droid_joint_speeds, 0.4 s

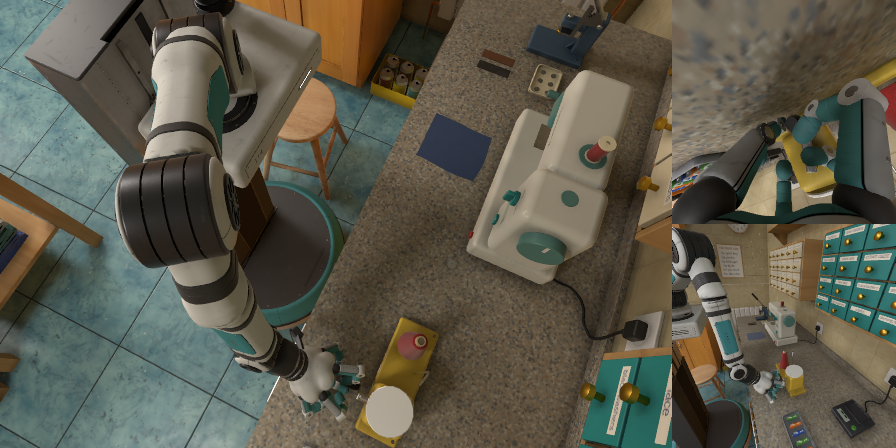R joints 54 57 113 -64 -37 12, 477 -342 25, 67 0 -74, 74 0 67, 21, tips 0 -2 147, 26 -9 108, 16 21 108, -16 22 108, -25 -8 108. Torso joints 881. Camera 452 -336 1013, -14 30 -94, 90 43 0

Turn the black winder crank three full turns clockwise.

[-0.10, -0.11, 0.20, 0.22, -0.04, -0.15, 0.86, 0.000, 0.000, 0.000, 0.000, 0.000, 0.000, 0.000, 0.000, 0.000, 0.000, 0.000, 0.000, 0.000, 0.000, 0.000, 0.000]
